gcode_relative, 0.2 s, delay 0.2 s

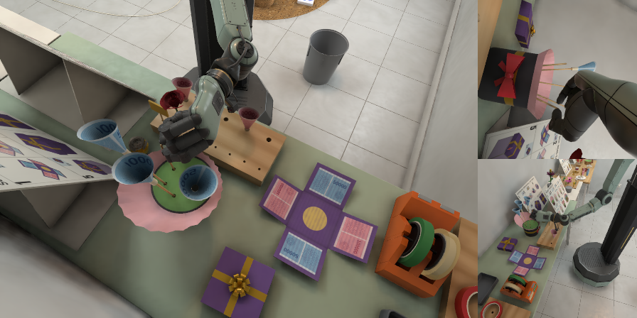R 702 -1 912, 52 -82 -25, 83 43 35, 5, tips 22 39 128, 24 74 130, 8 52 89, -13 48 80. Camera 944 165 1369, -46 -2 -89, -11 99 4

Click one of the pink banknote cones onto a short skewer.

G91 G1 X-8.3 Y-2.9 Z22.1 A0.0 B0.0 C0.0 S6.4
